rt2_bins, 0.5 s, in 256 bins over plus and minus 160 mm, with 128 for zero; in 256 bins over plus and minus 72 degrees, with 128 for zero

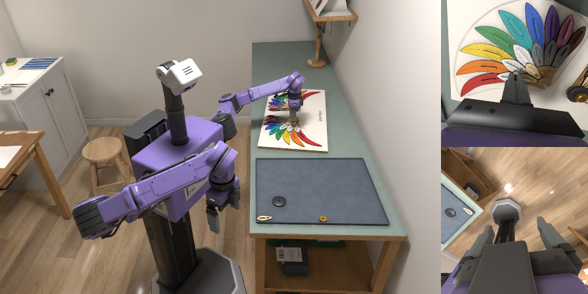R 376 -196 1151, 0 0 -100, 0 -100 0, 94. L 185 700 935, 0 0 -100, -50 86 0, 5. Base. Camera 785 -734 1893, -49 64 -59, 82 56 -6

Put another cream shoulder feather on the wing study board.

0 128 128 128 128 128 128 0 98 149 105 128 128 155 255 128 128 128
